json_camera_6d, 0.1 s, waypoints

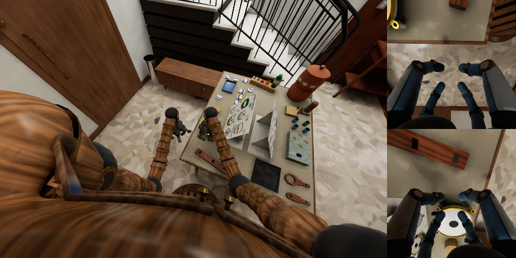R 103 52 1012, 0 51 86, -44 -77 46, 55, tips 0 -37 179, 37 0 179, 0 37 179, -37 0 179. L -127 53 1009, 0 50 87, 38 80 -46, 55, tips 0 37 178, 37 0 179, 0 -37 178, -37 0 178. Base. Camera 1018, 0 -50 -86
{"right": {"position": [0.103, 0.052, 1.012], "rotation": [-0.898, 0.379, -0.223, -0.440, -0.772, 0.458], "gripper": 0.055, "thumb": [0.000, -0.037, 0.179], "index": [0.037, 0.000, 0.179], "middle": [0.000, 0.037, 0.179], "ring": [-0.037, 0.000, 0.179]}, "left": {"position": [-0.127, 0.053, 1.009], "rotation": [0.925, -0.329, 0.189, 0.379, 0.800, -0.465], "gripper": 0.055, "thumb": [0.000, 0.037, 0.178], "index": [0.037, 0.000, 0.179], "middle": [0.000, -0.037, 0.178], "ring": [-0.037, 0.000, 0.178]}, "base": [0.000, 0.000, 0.000]}

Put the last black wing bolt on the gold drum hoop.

{"right": {"position": [0.104, 0.053, 1.011], "rotation": [-0.898, 0.379, -0.223, -0.440, -0.773, 0.457], "gripper": 0.054, "thumb": [0.000, -0.037, 0.179], "index": [0.037, 0.000, 0.179], "middle": [0.000, 0.036, 0.178], "ring": [-0.037, 0.000, 0.179]}, "left": {"position": [-0.127, 0.053, 1.009], "rotation": [0.925, -0.328, 0.190, 0.379, 0.801, -0.463], "gripper": 0.055, "thumb": [0.000, 0.037, 0.178], "index": [0.037, 0.000, 0.179], "middle": [0.000, -0.038, 0.178], "ring": [-0.037, 0.000, 0.178]}, "base": [-0.031, -0.069, 0.031]}
